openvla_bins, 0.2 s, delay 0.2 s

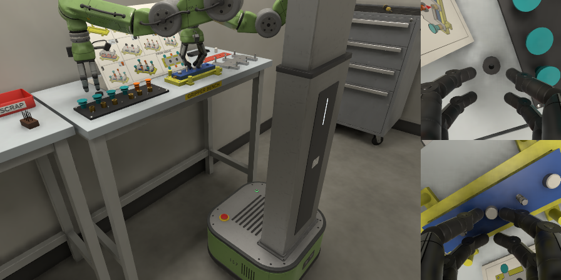R -72 -315 1231, 2 86 51, -95 18 -26, 19, tips 18 -16 146, 18 18 146, -18 11 144, -18 -11 144. L -417 -194 1035, 2 86 51, 37 47 -80, 37, tips 18 26 147, 18 -27 147, -18 -26 147, -18 27 147. Base. Camera 1258, -2 -86 -51

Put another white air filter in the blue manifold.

128 128 128 128 128 128 75 128 128 128 128 128 128 128 128 128 128 128 128 128 128 128 128 128 128 74 128 128 128 128 128 128 128 128 128 128 128 128 128 128 128
